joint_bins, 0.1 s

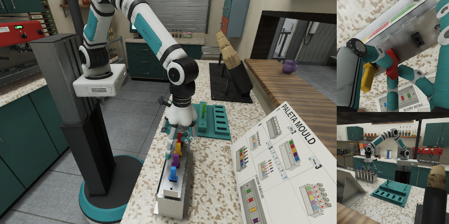R joints 46 35 92 0 52 -35, 463 -422 156, 0 0 -100, 98 -21 0, 13, tips 0 -14 132, 89 -29 145, 9 12 132, -9 12 132, -90 -29 145. Torso joints 792. Base. Camera 403 -874 561, 3 84 -54, 100 -4 0

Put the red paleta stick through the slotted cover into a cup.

128 128 128 128 128 128 22 128 126 129 128 128 128 129 130 129 127 129 129 128 128 128 128 128 128 128
